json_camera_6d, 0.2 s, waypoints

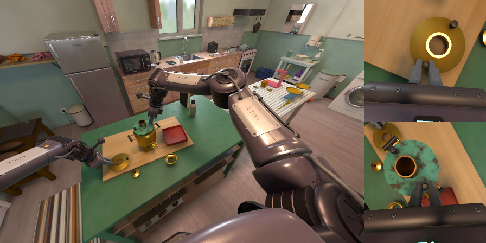R -182 -3 706, -35 69 63, -1 -67 74, 12. L -419 234 697, 25 52 82, 71 47 -51, 12. Base. Camera 681, 0 -74 -67
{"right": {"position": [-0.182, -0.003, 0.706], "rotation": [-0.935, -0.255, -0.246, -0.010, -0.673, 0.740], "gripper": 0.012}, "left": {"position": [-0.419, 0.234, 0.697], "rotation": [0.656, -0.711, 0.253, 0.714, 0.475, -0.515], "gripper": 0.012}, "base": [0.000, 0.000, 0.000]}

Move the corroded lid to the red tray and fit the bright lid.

{"right": {"position": [-0.183, -0.022, 0.689], "rotation": [-0.934, -0.258, -0.247, -0.010, -0.672, 0.740], "gripper": 0.000}, "left": {"position": [-0.419, 0.228, 0.692], "rotation": [0.655, -0.711, 0.254, 0.714, 0.475, -0.514], "gripper": 0.000}, "base": [0.000, 0.000, 0.000]}
